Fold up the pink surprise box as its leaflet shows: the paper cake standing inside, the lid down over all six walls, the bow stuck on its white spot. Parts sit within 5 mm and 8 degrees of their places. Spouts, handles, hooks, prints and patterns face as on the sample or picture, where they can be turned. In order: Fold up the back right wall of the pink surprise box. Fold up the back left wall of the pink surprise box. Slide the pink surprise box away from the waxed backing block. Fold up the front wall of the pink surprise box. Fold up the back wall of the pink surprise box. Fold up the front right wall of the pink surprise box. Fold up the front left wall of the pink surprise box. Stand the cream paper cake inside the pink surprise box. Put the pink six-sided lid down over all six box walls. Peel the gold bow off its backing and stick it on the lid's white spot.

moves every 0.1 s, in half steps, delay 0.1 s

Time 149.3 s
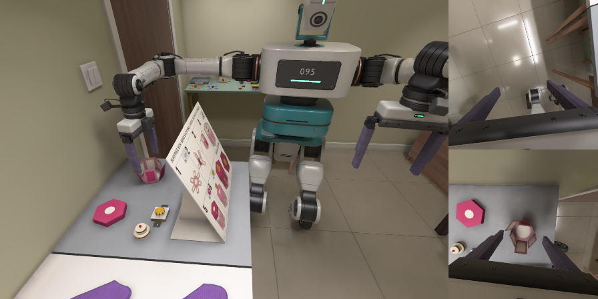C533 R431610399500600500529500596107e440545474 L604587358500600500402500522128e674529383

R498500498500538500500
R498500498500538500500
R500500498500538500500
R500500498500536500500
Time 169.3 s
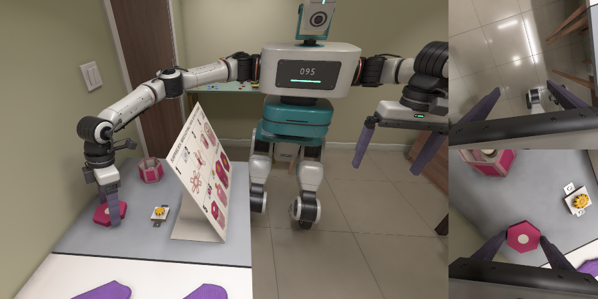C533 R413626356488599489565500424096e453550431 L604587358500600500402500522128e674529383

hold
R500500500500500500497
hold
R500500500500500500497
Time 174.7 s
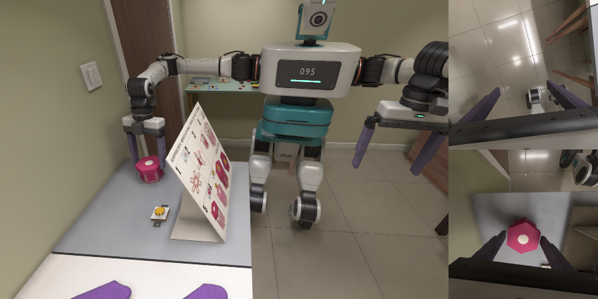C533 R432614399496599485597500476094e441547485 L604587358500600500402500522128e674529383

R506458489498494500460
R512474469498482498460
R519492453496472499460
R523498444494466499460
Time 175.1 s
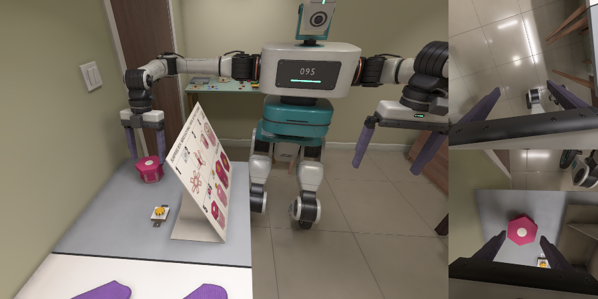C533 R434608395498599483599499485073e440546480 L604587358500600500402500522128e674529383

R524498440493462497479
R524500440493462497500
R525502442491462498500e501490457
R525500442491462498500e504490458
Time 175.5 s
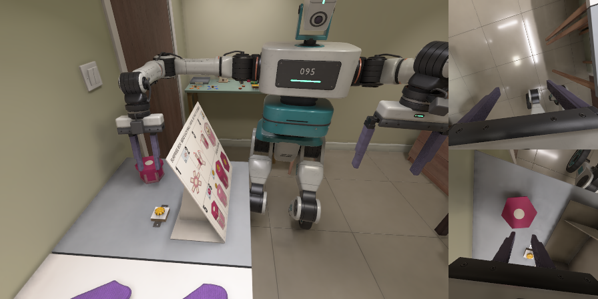C533 R439608382505598479599498513041e440545470 L604587358500600500402500522128e674529383

R524498440492462500500e505492454
R525502442494464499500
R525508444493464497500
R523518446491462498500
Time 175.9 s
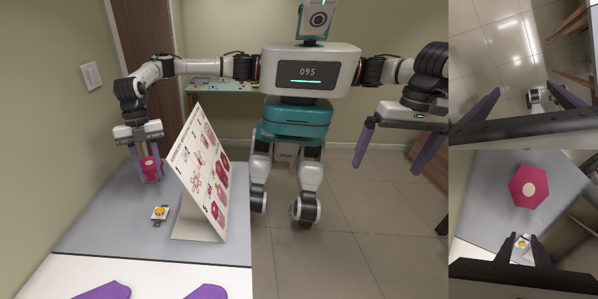C533 R445608369513596476591498541041e441544459 L604587358500600500402500522128e674529383

R524524448491462498500
R522528450491462498500
R519526455494466499500
R515520466494474499500
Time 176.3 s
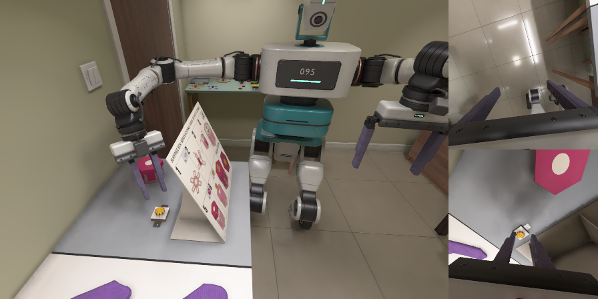C533 R450613358522594476576499565041e444546447 L604587358500600500402500522128e674529383

R510512480496484499500
R503506493
hold
hold
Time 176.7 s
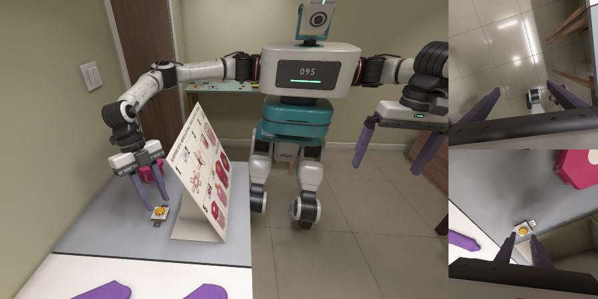C533 R451615354525594476569500573041e445547445 L604587358500600500402500522128e674529383

hold
hold
R500512498
R501522496500500502500
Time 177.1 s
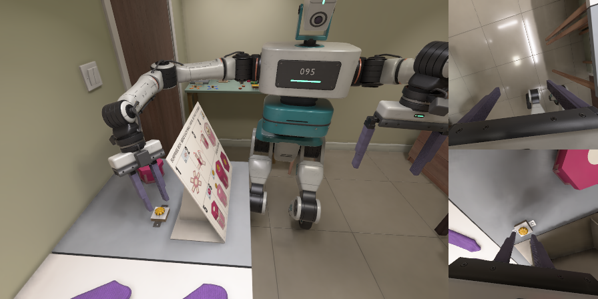C533 R451616354525594476569500572041e445547445 L604587358500600500402500522128e674529383

R502528498
R500526500
R500520500
R500512500
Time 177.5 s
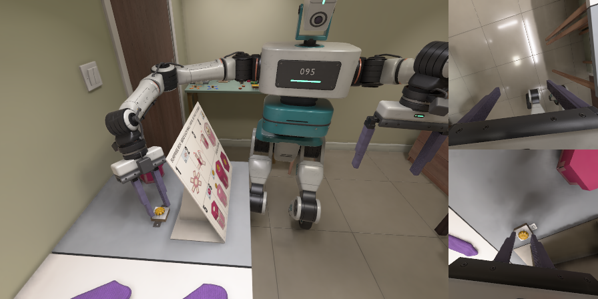C533 R452622354524594476569500573041e446549444 L604587358500600500402500522128e674529383

R500506500
hold
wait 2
R500500500500500500497
hold
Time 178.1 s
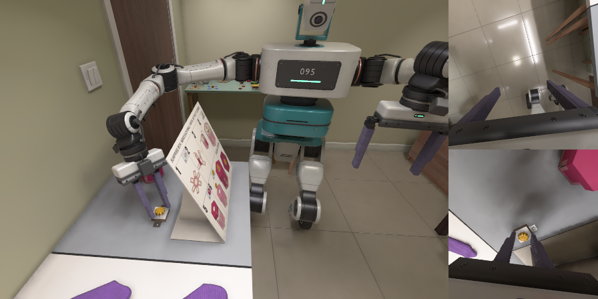C533 R452622354524594476569501572041e446549444 L604587358500600500402500522128e674529383

hold
R500500500500500500497
hold
R500500500500500500497
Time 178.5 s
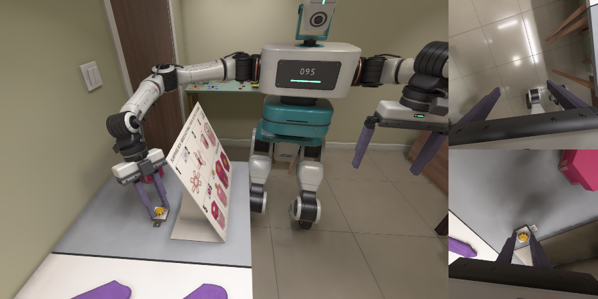C533 R452622354524594476569501572036e446549444 L604587358500600500402500522128e674529383

hold
R500500500500500500497
hold
R500500500500500500497
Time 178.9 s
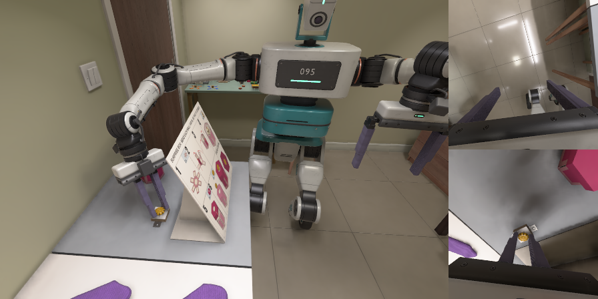C533 R452622354524594476569501572028e446549444 L604587358500600500402500522128e674529383

hold
R500500500500500500497
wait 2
R500494500
R499486504
R488472529
R474462559
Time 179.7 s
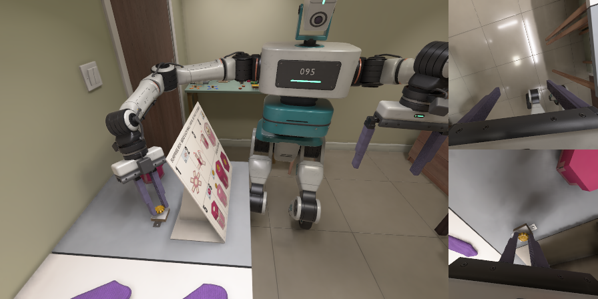C533 R451619356524594476569501572028e445548447 L604587358500600500402500522128e674529383

R466454581
R464450589
R462454594
R461464596
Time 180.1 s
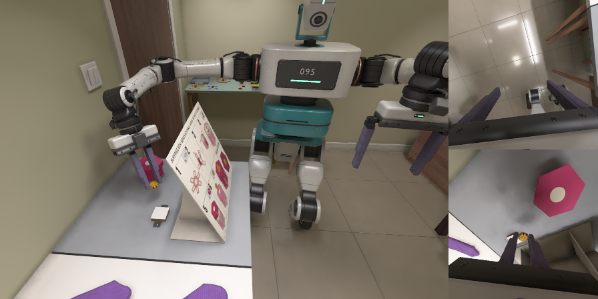C533 R443609375524594476569501572028e440546466 L604587358500600500402500522128e674529383

R459478598
R461492598
R468498580
R475498558
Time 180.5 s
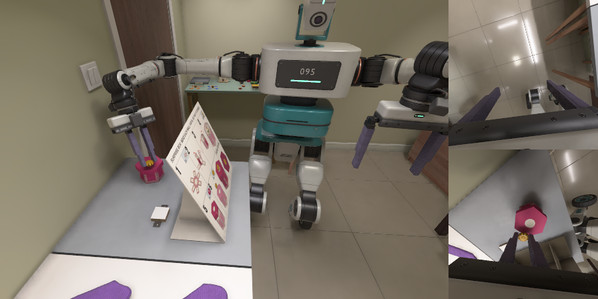C533 R434606395524594476569501572028e440547483 L604587358500600500402500522128e674529383

R488500531
hold
hold
hold
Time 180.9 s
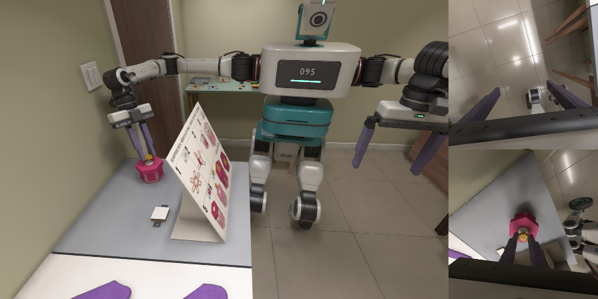C533 R433606399524594476569501573028e441547486 L604587358500600500402500522128e674529383

R498500500
hold
hold
hold
R500506498500500500496
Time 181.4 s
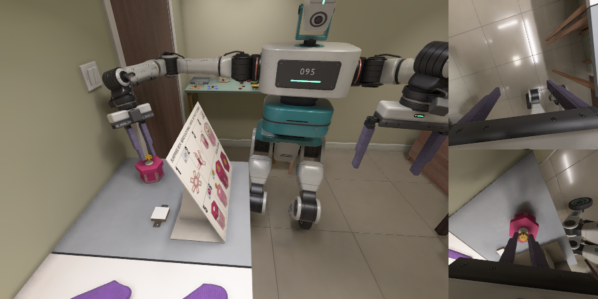C533 R433606399524594476569501572028e441547486 L604587358500600500402500522128e674529383

R498512498500500500508
R498516500
R500514500500500498500
R500510500
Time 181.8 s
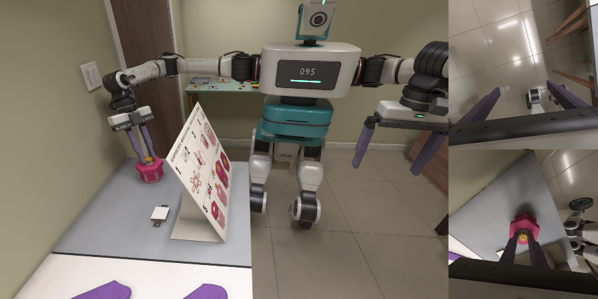C533 R432609399525594476569500572028e441547486 L604587358500600500402500522128e674529383

R500506500
R502504500
R502504500
R500504500
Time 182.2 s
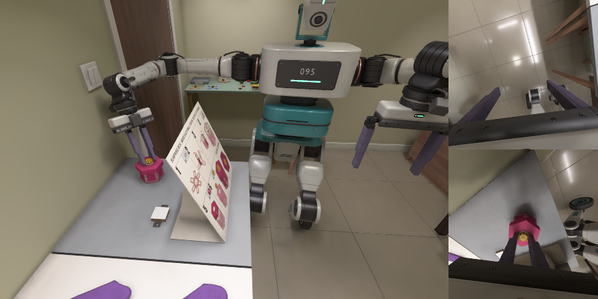C533 R433610399525594476569500572028e441547486 L604587358500600500402500522128e674529383

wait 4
R500498500
R500494500
R500490500
R500490500
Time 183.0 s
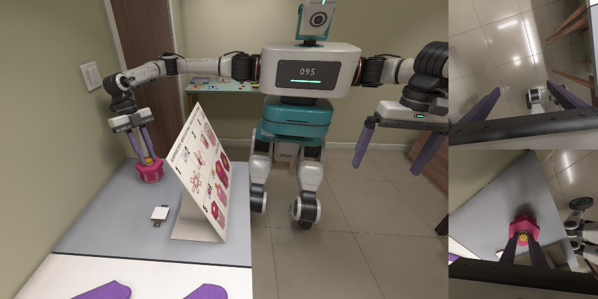C533 R433609399525594476569500572028e441547486 L604587358500600500402500522128e674529383

hold
hold
R500500500
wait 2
R500488500
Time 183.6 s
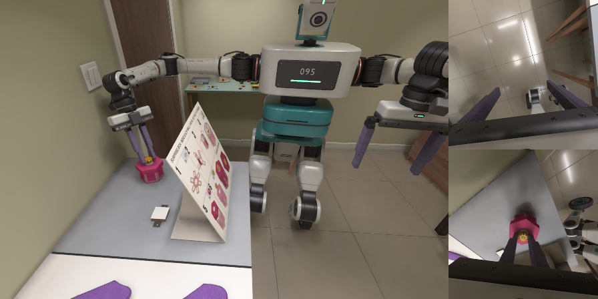C533 R432608399525594476569500572028e441547486 L604587358500600500402500522128e674529383

R500480500
R500484500
R500496500
R500508500
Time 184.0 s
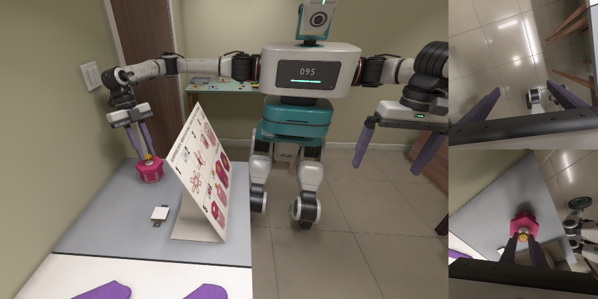C533 R432605399525594476569500572028e441547486 L604587358500600500402500522128e674529383

R500518500
R500518500
R500512500
R500510500
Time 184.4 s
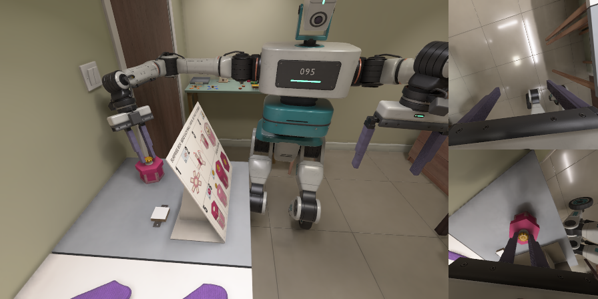C533 R432609399525594476569500572028e441547486 L604587358500600500402500522128e674529383

R500508500
hold
R500502500500500500510
R500500500500500500508
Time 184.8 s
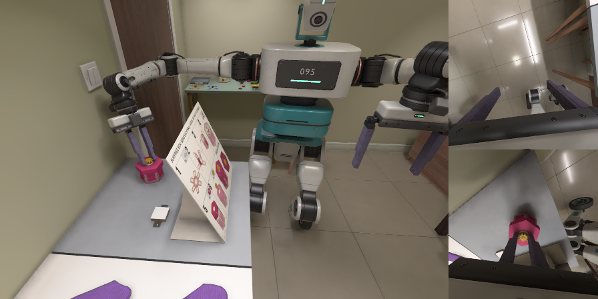C533 R432610399525594476569500573028e441547486 L604587358500600500402500522128e674529383

R500500500
hold
hold
hold
R500500500500500500497
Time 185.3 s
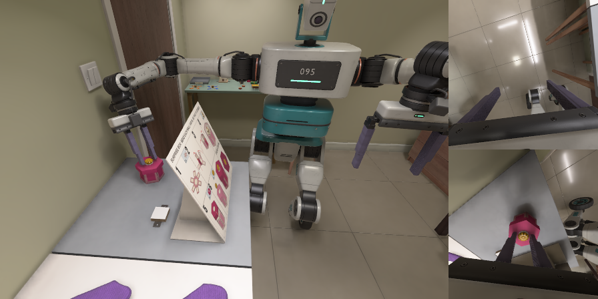C533 R432610399525594476569500573036e441547486 L604587358500600500402500522128e674529383

hold
R500500500500500500497
hold
R500500500500500500497
